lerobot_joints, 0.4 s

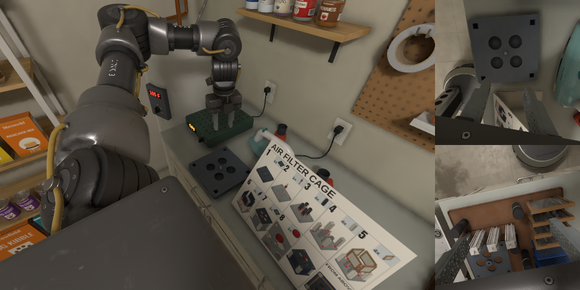R joints 148 62 -129 140 -81 27 161, 340 -390 1238, 0 0 -100, 0 100 0, 110. L joints 124 66 -128 100 -81 12 14, 453 522 1145, 0 0 -100, 95 -30 1, 44. Torso joints 887. Base. Head 54 43. Camera 98 67 1588, 43 59 -69, 81 -59 0
{"right_j1.pos": 148.4, "right_j2.pos": 61.6, "right_j3.pos": -128.7, "right_j4.pos": 139.9, "right_j5.pos": -80.7, "right_j6.pos": 27.3, "right_j7.pos": 161.4, "right_grip.pos": 100, "left_j1.pos": 124.0, "left_j2.pos": 65.8, "left_j3.pos": -127.7, "left_j4.pos": 100.4, "left_j5.pos": -81.3, "left_j6.pos": 11.9, "left_j7.pos": 13.6, "left_grip.pos": 40, "t1.pos": 887.2, "forward.pos": 0.0, "left.pos": 0.0, "turn_left.pos": 0.0, "pan.pos": 54.1, "tilt.pos": 43.2}

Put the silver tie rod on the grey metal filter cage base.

{"right_j1.pos": 148.6, "right_j2.pos": 61.5, "right_j3.pos": -128.6, "right_j4.pos": 139.9, "right_j5.pos": -80.7, "right_j6.pos": 27.5, "right_j7.pos": 161.6, "right_grip.pos": 100, "left_j1.pos": 128.0, "left_j2.pos": 56.4, "left_j3.pos": -130.9, "left_j4.pos": 95.9, "left_j5.pos": -79.9, "left_j6.pos": 18.9, "left_j7.pos": 47.2, "left_grip.pos": 40, "t1.pos": 886.5, "forward.pos": 0.0, "left.pos": 0.0, "turn_left.pos": 0.0, "pan.pos": 54.0, "tilt.pos": 43.2}
